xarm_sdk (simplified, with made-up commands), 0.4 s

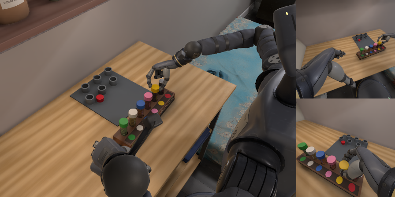R 501 -200 129, -4 53 -85, 100 8 1, 31, tips 15 23 124, 24 68 125, 6 69 125, -10 43 56, -22 42 51. L 333 285 363, -12 -50 -86, -99 10 8, 96, tips 15 12 123, 21 -106 124, 4 -106 125, -13 -107 122, -28 -104 102. Base. Camera 144 569 907, 32 -63 -71, -87 -50 5
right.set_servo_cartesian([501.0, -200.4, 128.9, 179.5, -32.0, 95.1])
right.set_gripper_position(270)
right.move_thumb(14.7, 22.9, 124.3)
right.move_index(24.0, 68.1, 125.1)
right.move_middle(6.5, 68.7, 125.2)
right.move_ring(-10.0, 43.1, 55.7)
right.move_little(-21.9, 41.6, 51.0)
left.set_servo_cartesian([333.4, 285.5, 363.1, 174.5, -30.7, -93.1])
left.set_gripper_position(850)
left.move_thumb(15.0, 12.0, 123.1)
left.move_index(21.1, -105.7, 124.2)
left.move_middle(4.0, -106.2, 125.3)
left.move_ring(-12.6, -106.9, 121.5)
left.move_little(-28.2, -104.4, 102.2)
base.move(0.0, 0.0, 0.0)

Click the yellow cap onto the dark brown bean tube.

right.set_servo_cartesian([501.1, -200.5, 125.1, 179.4, -32.1, 95.1])
right.set_gripper_position(369)
right.move_thumb(14.7, 16.3, 124.4)
right.move_index(24.0, 75.3, 125.2)
right.move_middle(6.5, 75.9, 125.4)
right.move_ring(-10.0, 42.7, 56.6)
right.move_little(-21.4, 41.1, 51.4)
left.set_servo_cartesian([333.6, 285.6, 363.0, 174.5, -30.7, -93.1])
base.move(0.1, 0.0, 0.0)
